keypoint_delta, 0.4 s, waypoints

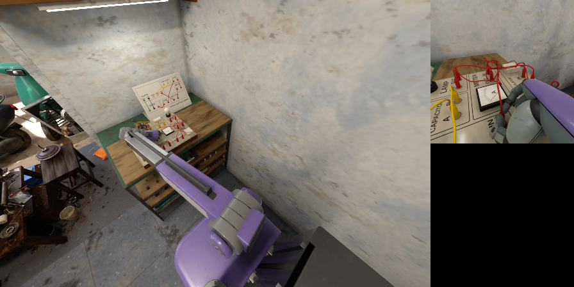R -411 749 724, -2 79 62, 100 0 3, 0, tips 22 37 105, 20 55 102, 7 33 70, -8 29 64, -17 31 56. Base. Head -42 50. Camera 1673, 0 76 65, 100 0 0

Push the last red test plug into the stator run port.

R499496501500501500500501500t498509493i501495496m500501506r500499505l501499505
